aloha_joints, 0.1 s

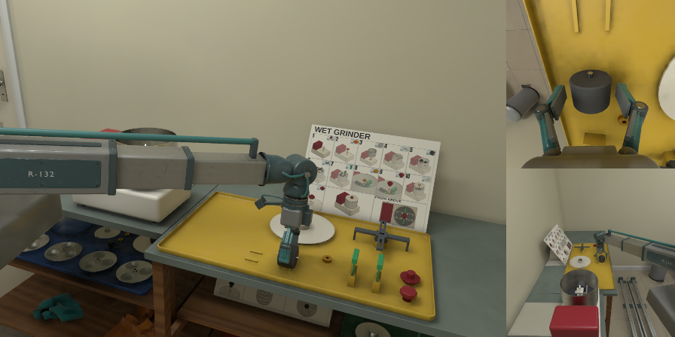R joints -27 84 139 157 -6 -89 -141, 714 310 43, -3 -13 -99, 21 97 -13, 75. Torso joints 637. Base. Camera 722 -640 654, -11 92 -37, 99 14 5
[-0.467, 1.468, 0.139, 0.157, -0.098, -1.554, -2.458, 0.78, 0.637, 0.000, 0.000, 0.000]

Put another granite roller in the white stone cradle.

[-0.467, 1.463, 0.139, 0.157, -0.097, -1.548, -2.457, 0.78, 0.637, 0.000, 0.000, 0.000]
